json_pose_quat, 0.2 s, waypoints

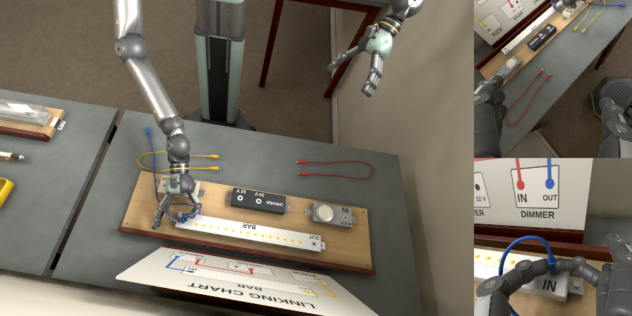R 768 48 913, 91 24 -35, 25 -97 -1, 5, tips 0 -13 129, 23 78 145, 0 10 132, -23 78 145. L 300 482 1147, 56 -39 -73, -74 -64 -23, 126, tips 0 76 145, 23 -74 147, 0 -74 147, -23 -74 147. Base. Camera 937 195 1722, -46 -2 -89, -16 99 6
{"right": {"position": [0.768, 0.048, 0.913], "rotation": [0.078, -0.815, -0.100, -0.565], "gripper": 0.005, "thumb": [0.000, -0.013, 0.129], "index": [0.023, 0.078, 0.145], "middle": [0.000, 0.010, 0.132], "ring": [-0.023, 0.078, 0.145]}, "left": {"position": [0.300, 0.482, 1.147], "rotation": [0.048, 0.829, -0.422, 0.363], "gripper": 0.126, "thumb": [0.000, 0.076, 0.145], "index": [0.023, -0.074, 0.147], "middle": [0.000, -0.074, 0.147], "ring": [-0.023, -0.074, 0.147]}, "base": [0.000, 0.000, 0.000]}

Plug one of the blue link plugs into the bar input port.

{"right": {"position": [0.768, 0.048, 0.915], "rotation": [0.078, -0.815, -0.101, -0.565], "gripper": 0.000, "thumb": [0.000, 0.009, 0.112], "middle": [0.000, -0.025, 0.100]}, "left": {"rotation": [0.047, 0.829, -0.422, 0.363]}}
